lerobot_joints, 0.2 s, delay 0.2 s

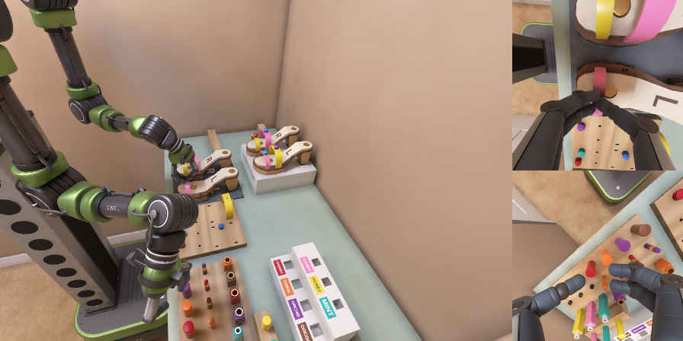R joints 37 -7 115 -41 -103 -103, 301 -473 949, 0 0 -100, 58 81 0, 28, tips 0 -24 129, 12 22 130, -12 22 131. L joints -47 -11 110 -29 -71 -132, 363 -9 898, 0 -1 -100, 100 -2 0, 0, tips 0 6 142, 12 -5 144, -12 -10 146. Torso joints 735. Base. Camera 389 -747 1539, 26 72 -64, 95 -29 5
{"right_j1.pos": 36.6, "right_j2.pos": -7.1, "right_j3.pos": 115.1, "right_j4.pos": -41.2, "right_j5.pos": -103.4, "right_j6.pos": -102.6, "right_grip.pos": 23, "right_thumb_x.pos": 0.0, "right_thumb_y.pos": -23.6, "right_thumb_z.pos": 129.3, "right_index_x.pos": 11.5, "right_index_y.pos": 21.9, "right_index_z.pos": 130.3, "right_middle_x.pos": -11.5, "right_middle_y.pos": 22.0, "right_middle_z.pos": 130.6, "left_j1.pos": -46.7, "left_j2.pos": -10.7, "left_j3.pos": 109.9, "left_j4.pos": -28.6, "left_j5.pos": -70.9, "left_j6.pos": -131.7, "left_grip.pos": 0, "left_thumb_x.pos": 0.0, "left_thumb_y.pos": 6.3, "left_thumb_z.pos": 142.2, "left_index_x.pos": 11.5, "left_index_y.pos": -5.4, "left_index_z.pos": 143.8, "left_middle_x.pos": -11.5, "left_middle_y.pos": -9.8, "left_middle_z.pos": 145.7, "t1.pos": 735.4, "forward.pos": 0.0, "left.pos": 0.0, "turn_left.pos": 0.0}

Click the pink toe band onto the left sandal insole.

{"right_j1.pos": 36.6, "right_j2.pos": -7.1, "right_j3.pos": 115.3, "right_j4.pos": -41.2, "right_j5.pos": -103.5, "right_j6.pos": -102.8, "right_grip.pos": 23, "right_thumb_x.pos": 0.0, "right_thumb_y.pos": -23.7, "right_thumb_z.pos": 128.8, "right_index_x.pos": 11.5, "right_index_y.pos": 22.3, "right_index_z.pos": 130.3, "right_middle_x.pos": -11.5, "right_middle_y.pos": 21.9, "right_middle_z.pos": 130.7, "left_j1.pos": -46.9, "left_j2.pos": -9.7, "left_j3.pos": 112.2, "left_j4.pos": -28.4, "left_j5.pos": -74.3, "left_j6.pos": -133.2, "left_grip.pos": 0, "left_thumb_x.pos": 0.0, "left_thumb_y.pos": 8.1, "left_thumb_z.pos": 143.2, "left_index_x.pos": 11.5, "left_index_y.pos": -7.4, "left_index_z.pos": 144.8, "left_middle_x.pos": -11.5, "left_middle_y.pos": -4.8, "left_middle_z.pos": 144.8, "t1.pos": 734.2, "forward.pos": 0.3, "left.pos": -0.2, "turn_left.pos": 0.0}
